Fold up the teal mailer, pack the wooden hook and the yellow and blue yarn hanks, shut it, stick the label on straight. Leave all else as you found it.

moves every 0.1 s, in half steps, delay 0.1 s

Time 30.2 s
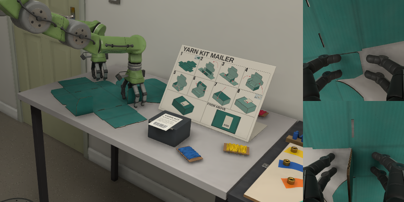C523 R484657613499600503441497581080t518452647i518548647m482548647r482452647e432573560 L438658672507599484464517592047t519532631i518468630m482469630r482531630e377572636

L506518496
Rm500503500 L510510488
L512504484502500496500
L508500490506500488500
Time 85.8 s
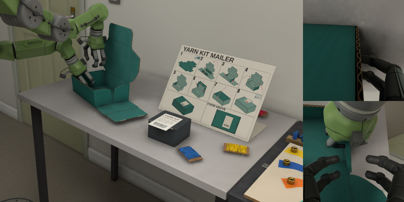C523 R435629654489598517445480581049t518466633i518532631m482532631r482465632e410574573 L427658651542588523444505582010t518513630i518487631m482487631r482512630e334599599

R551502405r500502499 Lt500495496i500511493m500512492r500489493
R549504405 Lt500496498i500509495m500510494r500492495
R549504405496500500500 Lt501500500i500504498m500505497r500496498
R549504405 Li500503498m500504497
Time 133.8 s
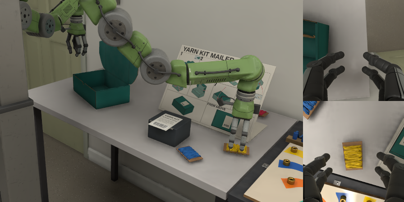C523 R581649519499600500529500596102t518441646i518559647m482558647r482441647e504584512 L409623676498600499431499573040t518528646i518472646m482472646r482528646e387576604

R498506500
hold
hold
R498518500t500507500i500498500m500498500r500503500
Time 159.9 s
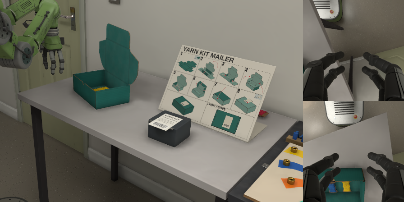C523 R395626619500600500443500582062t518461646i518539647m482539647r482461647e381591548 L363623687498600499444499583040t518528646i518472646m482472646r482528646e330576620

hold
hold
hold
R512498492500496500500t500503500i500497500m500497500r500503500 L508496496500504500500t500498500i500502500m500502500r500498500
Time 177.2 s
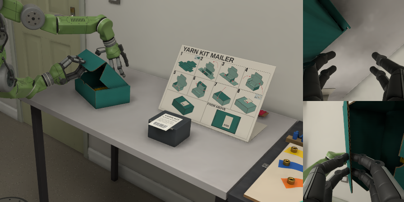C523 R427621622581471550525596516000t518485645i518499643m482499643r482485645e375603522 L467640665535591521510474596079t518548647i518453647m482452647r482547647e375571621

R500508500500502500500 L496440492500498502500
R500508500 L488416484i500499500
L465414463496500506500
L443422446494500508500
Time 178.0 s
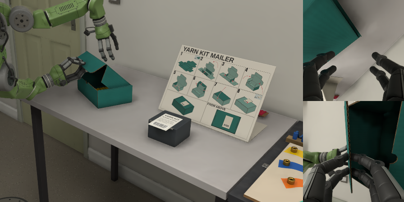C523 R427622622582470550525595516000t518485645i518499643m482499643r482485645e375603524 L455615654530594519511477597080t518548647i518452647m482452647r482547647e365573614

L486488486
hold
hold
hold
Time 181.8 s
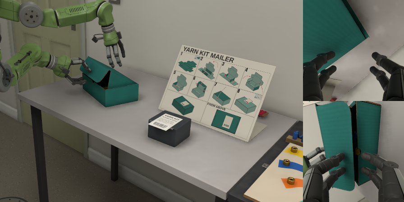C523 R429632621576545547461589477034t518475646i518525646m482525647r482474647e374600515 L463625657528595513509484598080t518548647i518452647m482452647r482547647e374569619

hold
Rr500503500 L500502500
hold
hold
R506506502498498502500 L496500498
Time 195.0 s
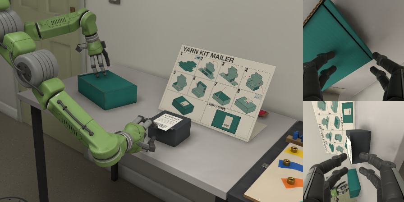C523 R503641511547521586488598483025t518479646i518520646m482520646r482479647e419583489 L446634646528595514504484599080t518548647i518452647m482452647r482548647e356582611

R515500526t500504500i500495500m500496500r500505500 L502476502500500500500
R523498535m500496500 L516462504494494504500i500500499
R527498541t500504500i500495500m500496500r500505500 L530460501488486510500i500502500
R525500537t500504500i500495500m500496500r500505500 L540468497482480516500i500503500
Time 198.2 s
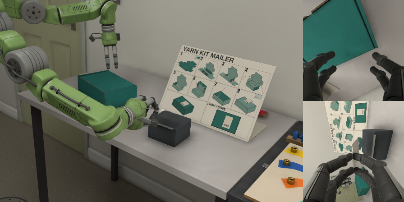C523 R503621512547521586488598483000t518493646i518505646m482506646r482495646e410582495 L456625645510599502486500599080t518548647i518452647m482452647r482548647e377564618

hold
R498498512500502498500 Lt500495500i500506500m500506500r500495500
R503500530500506498500 L496498500t500489500i500511500m500511500r500489500
R508500560502514498500 Li500512500m500512500r500488500
R510502584504520496500 Lt500491500i500512500m500512500r500488500
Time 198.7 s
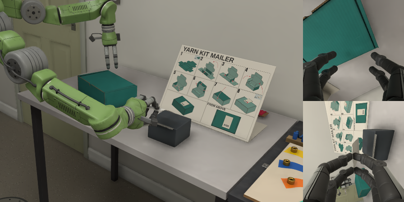C523 R504621514549520585488598483000t518493646i518505646m482506646r482495646e409583496 L456625645510599502486500599070t518543647i518457647m482457647r482543647e377564618

R511504600504522494500 Lt500489500i500512500m500512500r500488500
R513502606504524494500 Lt500488500i500512500m500512500r500488500
R515502608506526496500 Lt500498499i500503499m500503499r500497499
R515504608506526496500 Lt500494498i500509498m500509498r500491498
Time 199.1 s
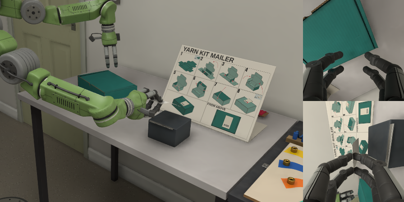C523 R507622531560518578488598487000t518493646i518505646m482506646r482495646e398588508 L456625645510599502486500599046t518531647i518469647m482470647r482531647e377564618

R511504610504526494500 Lt500499500i500501500m500500501r500499500
R503504610504524494500 Lt500495500i500505500m500505500r500495500
R485502608504518496500 Lt500493499i500508498m500508498r500492498
R465502603504512498500 Lt500500501i500500501m500501500r500500501
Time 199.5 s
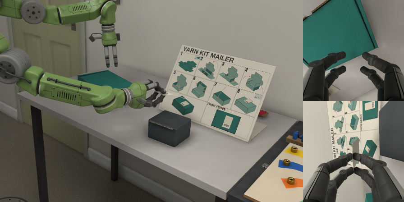C523 R511623556575513565490599492000t518493646i518505646m482506646r482495646e390590515 L456625645510599502486500599034t518526646i518476646m482476646r482524646e377564618

R446498593502506498500 Lt500501501m500497501r500503501
R432498586500500498500
R422496576500496498500 Li500498500
R418494572502494500500
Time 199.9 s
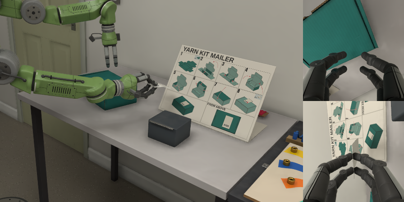C523 R501623576578511561491599494000t518493646i518505646m482506646r482495646e381592517 L456625645510599502486500599031t518524647i518477647m482477646r482523647e377564618

R418494570500492500500
R416494570498492502500
R414494566498492504500
R414494564496492506500
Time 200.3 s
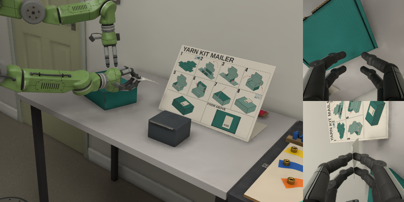C523 R484622591576512564490599493000t518493646i518505646m482506646r482495646e372593514 L456625645510599502486500599032t518524647i518476646m482476647r482524647e377564618

R412496562494494508500
R410494562492494512500
R410494560490494514500
R413496556488494514500 L498498498
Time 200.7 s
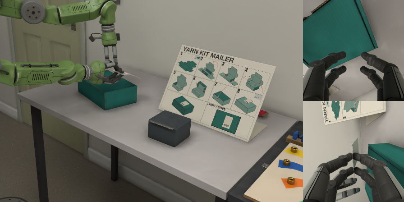C523 R468622603573518566485598489000t518493646i518505646m482506646r482495646e369586510 L456625645510599502486500599032t518524647i518476646m482476647r482524647e377564618

R427508546484496518500e514446510 L506498488e502502500
R445520531483496522500i500489495m500487494r500511495e516450518 L517500476e506504496
R462530517481496525500 L533500457
R476534507483496522500e513464520 L542500443
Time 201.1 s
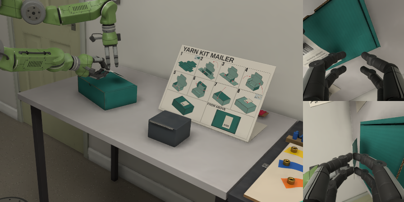C523 R450623615567536565472593478000t518493646i518505646m482506646r482495646e372575511 L458625643510599502486500599032t518524647i518476646m482476647r482524647e378565617

R486528500486498518500e508484514 L537498447
R490522496488498514500e506496510 L523498463e524478487
R494510498 L512494484e514480496
Le506492500
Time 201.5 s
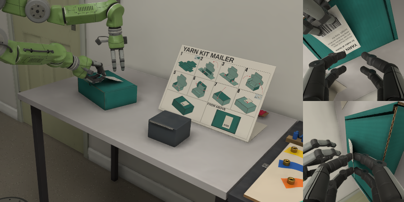C523 R447630615560550562461586469000t518493646i518505646m482506646r482495646e374570514 L465625633510600502486500599032t518524647i518476646m482476647r482524647e384561613

hold
L496498502
hold
R500500502500504502500
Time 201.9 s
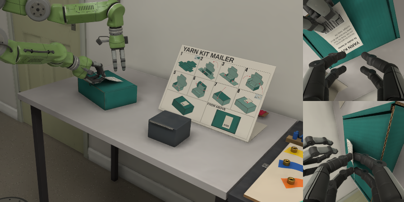C523 R447631615559552561459585467000t518493646i518505646m482506646r482495646e374570514 L466625632510599502486500599032t518524647i518476646m482476647r482524647e385560613

R500498504500510500500
hold
hold
hold
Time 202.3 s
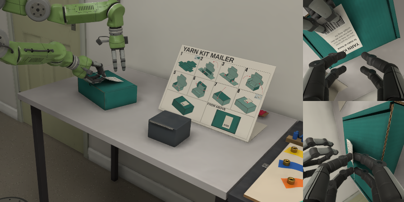C523 R447631616562552559458585468000t518493646i518505646m482506646r482495646e374572515 L466625632510599502486500599032t518524647i518476646m482476647r482524647e385560613

R500502500494500506500t500505498i500491496m500490495r500508497e504498508 L500512494
R500504500490500512500t500502499i500497499m500496498r500503499 L502528488500502500500
R500506502486500518500t500499500i500501500m500501500r500499500e513486522 L504540484
R502506502483500520500t500499500i500501500m500501500r500499500 L504542486500502498500e512498496
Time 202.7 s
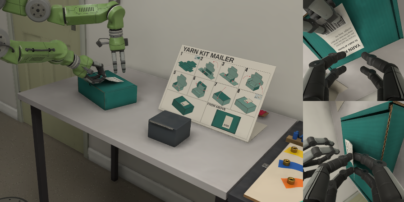C523 R447632616559557557454582466000t518493646i518505646m482507646r482494646e375571516 L466628631510600502487500599032t518524647i518476646m482476647r482524647e385561612

R502508504483500520500t500498500i500502500m500502500r500498500e517500528 L500542490500502500500e504494498
R504506506485500520500t500498500i500502500m500502500r500497500e517510528 L500532496e504492500
R502508504486500516500t500494500i500507500m500507500r500492500 L496530498
R504500506490500512500t500491500i500511500m500512500r500489500 L496526498
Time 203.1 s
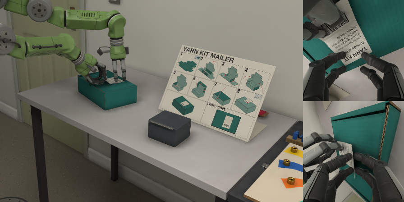C523 R448634616550571549443570457001t518490646i518507646m482509646r482492646e378570521 L468636629510600501488500599032t519524647i518476646m482476647r482524647e387561612

Rm500513500 L494528498
R504500506m500510499 Li500500501
R504500504i500503500m500507499
R502496504t500500501m500504500
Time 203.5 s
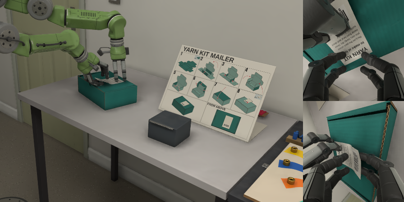C523 R448634617546576546439565454020t518482646i518518646m482521646r482482646e380570525 L468636629510600502488499599032t519524646i518476645m482476647r482524647e388559612

R502494502t500500501r500499500 Li500500502
Rm500500501
R502498502m500499501 Lt499501501
Rm500498501 Li500499502
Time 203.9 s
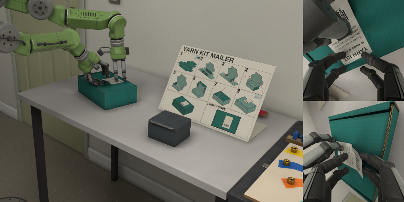C523 R449634617546576546439565454022t518481647i518519646m482524646r482481646e380570525 L468636629509600502488499599032t519524646i518476646m482476647r482524647e389559612

Rm500497500
Rm500497500
Rm500497500 Lt499500502
L494528498i500498503
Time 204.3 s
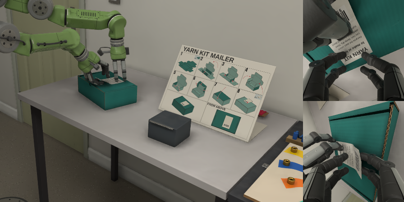C523 R449633617546576546439565454022t518481647i518519646m482521647r482481646e380569525 L468636629510600502488499599032t519524646i518477646m482476647r482524647e389559612

R500500500496500504500m500498500 L494528498
R500500500492500510500 Lt498500501
R496500498488500514500e510498514
R494500496486500518500m500499500e512502516 Li500497502
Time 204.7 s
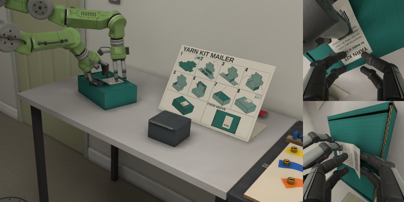C523 R449633617543578544437562452022t518481647i518519646m482519647r482481646e381569526 L468636629509600502487499599031t519524647i518477647m482476647r482524647e389558612

R490500494485500520500e514506518 Le490520498
R488500492485500520500
R490502490488500516500m500501500 Li500496502
R488502488492500510500
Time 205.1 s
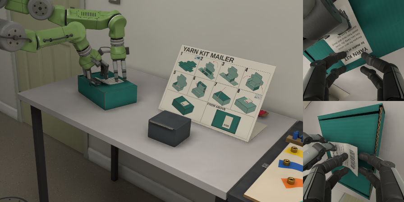C523 R446634616533587536430548447022t518481647i518519646m482518647r482481646e384569530 L468636629509600502487499599031t518524647i518477647m482476647r482524647e389559612

R482498484498500502500 Lt500501500
R475492481506500492500
R477492481508500490500 Li500495501
Li500495502
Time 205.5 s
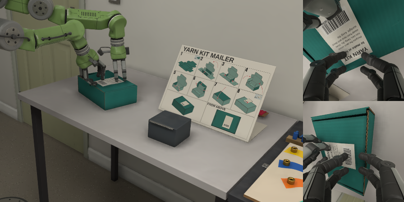C523 R442633612531588535429546447022t518481647i518519646m482519647r482481646e382569526 L468636629509600502488500599031t518524646i518477646m482476647r482524647e389559612

R498500500
Lt500500501i500494502
hold
hold
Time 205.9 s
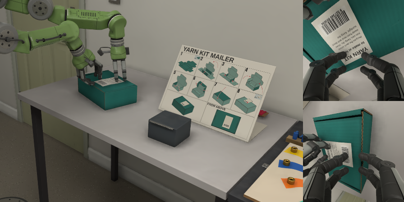C523 R441633611533587537430549447022t518481647i518519646m482519647r482481646e380570524 L468636629510600502488499599031t518524646i518477646m482476647r482524647e389559612

hold
R504502500
R506504500
Li500494503
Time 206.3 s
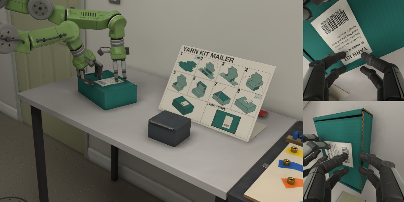C523 R441633611533587536430549447022t518481647i518519646m482519647r482481646e380570524 L468636629510600502488499599031t518523646i518476646m482476647r482524647e389559612

Lt501502502
hold
R502500500t500498500i500502500m500502500r500498500 L494526498t501504502i500491503m500498500r500502500
R506496490502502498500t500492500i500507500m500507500r500493500e494510490 L492516496t500505501m500497500
R509494478504506494500t500487500i500513500m500513500r500488500e485520476 L490502496t500506501i500491502r500502500
R519488453508514488500t500486499i500514500m500515499r500486500e473532457 L478478487498498502500m500499500
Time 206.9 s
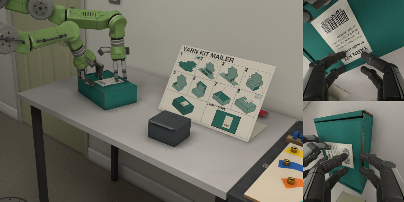C523 R442633610534587537430549448027t518478647i518521646m482521647r482479646e379571523 L468636629509600502488499599032t519524647i518476647m482475647r482525647e388559612

R528478431512520482500e462538443 L461454477498496508500t500504500i500492501
R534472415513526478500t500496500m500506500e456538437 L445454463498498514500t500499499i500501499
R540470411513530476500m500502500e457540445 L431476456499500520500i500505498e488502490
R554470417509534480500i500501500 L441504464498500518500t500498499e482510484
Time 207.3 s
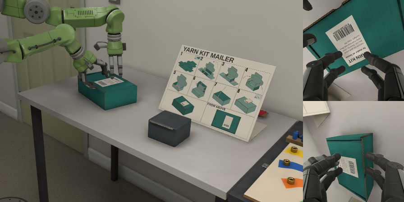C523 R448629598548579537430561462053t518465646i518534646m482535646r482466647e372578512 L461630625504600501487500599045t519529647i518468648m482474647r482526647e383563609

R568472428506536488500 L463520479498500512500i500504499
R576474442502536494500 L484530492
R575476452500536496500 L494534498
R555480465500528498500 L498532500
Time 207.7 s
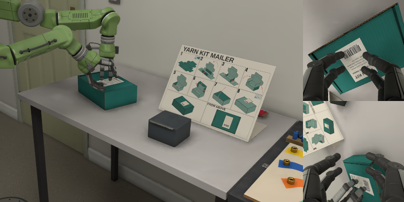C523 R462622582564572528430569482054t518465647i518535646m482535646r482465646e368581509 L453633620495600500487499599038t519527646i518473647m482474647r482526647e380565607

R533486477500518498500 L498526500
R514492488498510500500 L494514498500500498500
R504496496498504500500e508514508 L492514498500500496500e496506500
L492514498500500490500r500501501
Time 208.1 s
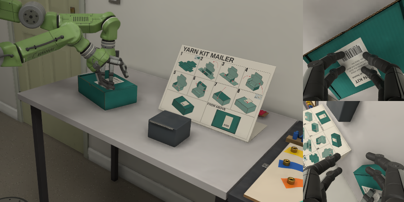C523 R470619576567572518428569492054t518465647i518535646m482535646r482465646e371581513 L453637620496600500487499599038t519527646i518473647m482474646r482526646e380567607

L490514500502500484500
L488512500502500482500
L488510498502500482500r500501501
L490512498502500488500m500501500r500499500
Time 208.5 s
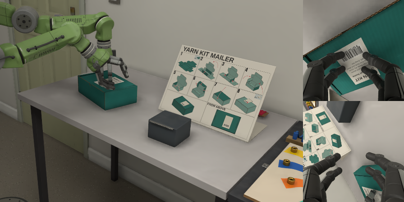C523 R471619576567572518428569492054t518465647i518535646m482535646r482465646e372583513 L453637620507600502487499599038t519527646i518473646m482474647r482527647e373572606

L490510498500500492500t500497499i500505499m500506498r500493498
L492492500t500493499i500510498m500511497r500488497
L492470500t500492499i500511498m500511497r500489497
L490462508t500502501i500496501m500494501r500505501
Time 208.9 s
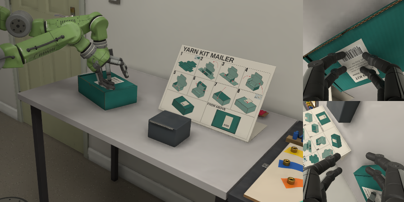C523 R471619576567572518428569492054t518465647i518535646m482535646r482465646e372583513 L452636619513599502487500599031t519524645i518477645m482479645r482521645e368576605

L480474517500500500500i500492502
R496498498 L465478533500500502500m500491502r500509502
L451472549500500504500
L442468564
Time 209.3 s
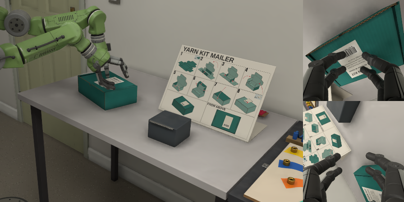C523 R471619576567572518428569492054t518465647i518535646m482535646r482465646e372583513 L448630623513599502487500599035t519526646i518475646m482475646r482525646e365575606

L436466568498500506500
L434464570
L434464570500500506500
L438466566500500506500
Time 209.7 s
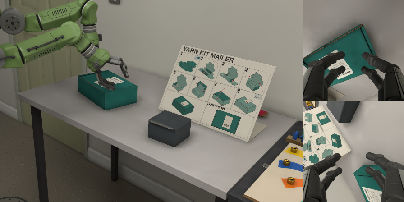C523 R471619576567572518428569492054t518465647i518535646m482535646r482465646e372583513 L436623637511599501487500599036t519526646i518474646m482474646r482526646e358574610

L444468560500500506500
L455476545
L471486529500500504500
L486492514
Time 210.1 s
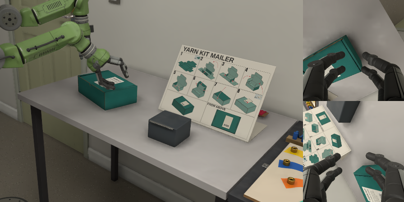C523 R471619576567572518428569492054t518465647i518535646m482535646r482465646e372583513 L424617649508600501487500599036t519526646i518474646m482474646r482526646e353572614

hold
L498498498
hold
hold
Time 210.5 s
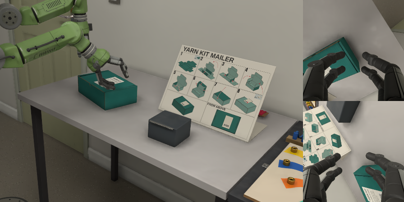C523 R471619576567572518428569492054t518465647i518535646m482535646r482465646e372583513 L423616651507600501487500599036t519526646i518474646m482474646r482526646e352571615

hold
hold
R496498498 L500500498
hold
R496498498
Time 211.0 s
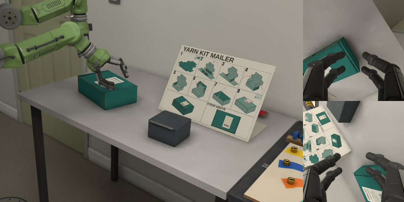C523 R470619576567572518428569492054t518465647i518535646m482535646r482465646e372583513 L423616651507600501486500599036t519526646i518474646m482474646r482526646e352571615

hold
hold
hold
hold
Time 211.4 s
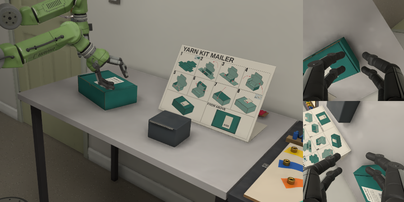C523 R470619576567572518428569492054t518465647i518535646m482535646r482465646e371583513 L423616651507600501486500599036t519526646i518474646m482474646r482526646e352571615

hold
hold
hold
hold
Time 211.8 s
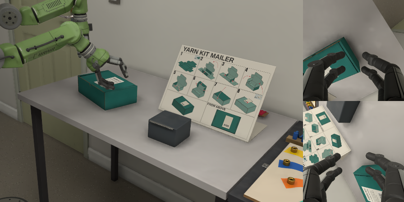C523 R470619576567572518428569492054t518465647i518535646m482535646r482465646e371583513 L423616651507600501486500599036t519526646i518474646m482474646r482526646e352571615

done
